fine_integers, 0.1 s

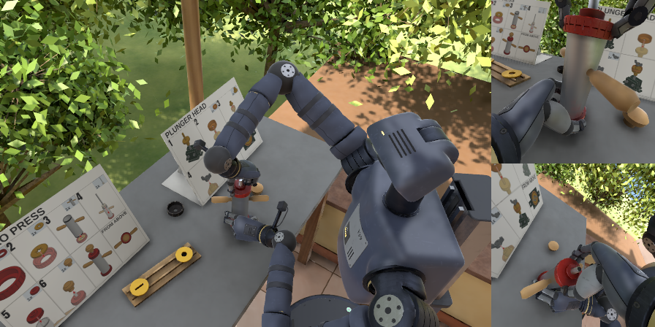R 416 -219 999, 0 0 -100, -67 -74 0, 57, tips 15 11 125, 25 82 125, 6 82 125, -10 42 56, -22 42 51. L 412 -224 839, 18 -75 -64, -98 -6 -21, 64, tips 18 -14 124, 21 -98 125, 1 -89 130, -10 -40 65, -22 -39 59. Base. Camera 384 550 1858, 2 -71 -70, -100 -6 3
41648,-21853,99908,-29279,11364,-69,5653,1457,1051,12454,2458,8223,12529,648,8186,12499,-965,4177,5629,-2200,4180,5127,41219,-22388,83887,17376,-18081,10166,6438,1836,-1447,12448,2145,-9838,12532,131,-8932,13019,-984,-4018,6523,-2157,-3934,5924,0,0,0

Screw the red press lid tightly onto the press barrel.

41609,-21945,99694,-25744,18000,68,4153,1961,5251,11354,2212,6166,12149,563,6122,12000,-1066,4367,5539,-2170,4184,5113,41232,-22400,83743,17381,-17992,10124,4970,1763,-2809,12307,2151,-9828,12534,139,-7509,12891,-989,-4025,6678,-2138,-3934,5928,24,5,-1
